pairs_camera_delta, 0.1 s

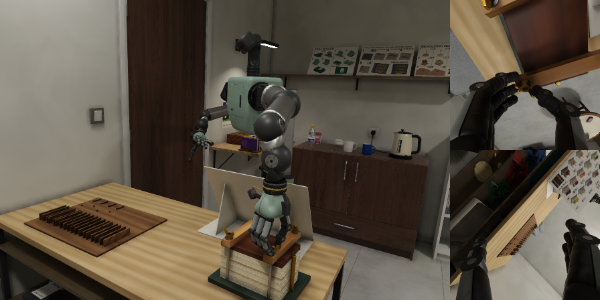R -163 15 1797, -9 71 -69, 53 -55 -64, 126, tips 0 -76 145, 23 74 147, 0 74 147, -23 74 147. L 123 249 837, -2 98 21, 85 -10 52, 22, tips 0 21 145, 23 -19 146, 0 -19 146, -23 -19 146. Base. Camera 592, 4 -98 -21

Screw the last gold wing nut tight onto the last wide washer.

R: position x=+0 y=+0 z=+0 thumb thumb_x=+0 thumb_y=+0 thumb_z=+0 index index_x=+0 index_y=-1 index_z=+0 middle middle_x=+0 middle_y=+0 middle_z=+0 ring ring_x=+0 ring_y=+0 ring_z=+0 | L: position x=+0 y=+0 z=+0 rotation rx=-0.2 ry=+7.3 rz=+1.5 grip=-1 thumb thumb_x=+0 thumb_y=+0 thumb_z=+0 index index_x=+0 index_y=+0 index_z=+0 middle middle_x=+0 middle_y=+1 middle_z=+0 ring ring_x=+0 ring_y=+0 ring_z=+0 | base forward=+0 left=+0 turn_left=+0.0
